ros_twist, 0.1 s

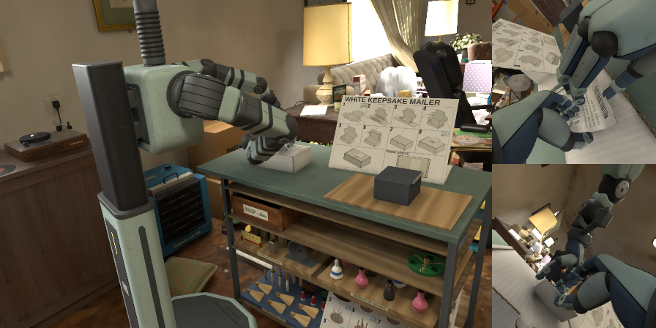R 568 102 845, 73 19 -66, 64 17 75, 30, tips 13 13 105, 17 56 105, 4 55 105, -11 53 102. L 614 128 808, -17 14 -98, -55 81 21, 39, tips 13 -13 104, 18 -64 106, 3 -65 105, -10 -67 103. Base. Camera -369 -1006 1283, 53 77 -35, 80 -59 -9

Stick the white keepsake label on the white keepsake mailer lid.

right_twist: {linear: {x: -0.053, y: -0.053, z: 0.081}, angular: {x: 0.00, y: 0.00, z: 0.00}}
right_gripper: {position: 0.033}
right_thumb: {thumb_x: 0.000, thumb_y: 0.000, thumb_z: 0.000}
right_index: {index_x: 0.000, index_y: 0.000, index_z: 0.000}
right_middle: {middle_x: 0.000, middle_y: 0.000, middle_z: 0.000}
right_ring: {ring_x: 0.000, ring_y: 0.025, ring_z: -0.007}
left_twist: {linear: {x: -0.007, y: -0.004, z: 0.006}, angular: {x: 0.00, y: 0.00, z: 0.00}}
left_gripper: {position: 0.056}
left_thumb: {thumb_x: 0.000, thumb_y: 0.000, thumb_z: 0.000}
left_index: {index_x: -0.002, index_y: -0.011, index_z: -0.007}
left_middle: {middle_x: 0.000, middle_y: 0.000, middle_z: 0.000}
left_ring: {ring_x: 0.000, ring_y: 0.000, ring_z: 0.000}
cmd_vel: {linear: {x: 0.000, y: 0.000}, angular: {z: 0.00}}
